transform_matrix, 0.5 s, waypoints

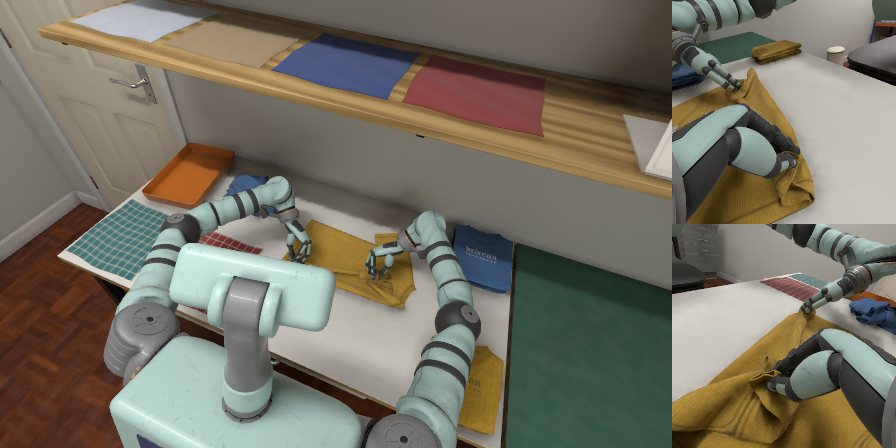R 562 -80 833, -50 0 -86, -11 99 6, 0, tips 14 32 105, 18 43 106, 4 46 105. L 518 155 830, -56 0 -83, 1 100 0, 0, tips 9 -34 103, 18 -41 105, 6 -46 105. Base. Camera -2 -145 1641, 64 22 -74, 38 -92 5
right matrix: -0.857 -0.114 -0.502 0.562 -0.130 0.992 -0.003 -0.080 0.498 0.063 -0.865 0.833; gripper: 0.000; thumb: 0.014 0.032 0.105; index: 0.018 0.043 0.106; middle: 0.004 0.046 0.105
left matrix: -0.826 0.005 -0.563 0.518 0.005 1.000 0.002 0.155 0.563 -0.001 -0.826 0.830; gripper: 0.000; thumb: 0.009 -0.034 0.103; index: 0.018 -0.041 0.105; middle: 0.006 -0.046 0.105
base: 0.000 0.000 0.000

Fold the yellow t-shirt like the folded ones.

right matrix: -0.775 -0.044 -0.631 0.541 -0.059 0.998 0.003 -0.081 0.629 0.039 -0.776 0.841; thumb: 0.019 0.070 0.080; index: 0.014 0.015 0.089; middle: 0.004 0.032 0.098
left matrix: -0.754 -0.059 -0.654 0.506 -0.078 0.997 0.000 0.157 0.652 0.051 -0.757 0.836; thumb: 0.018 -0.070 0.080; index: 0.014 -0.015 0.089; middle: 0.004 -0.034 0.098
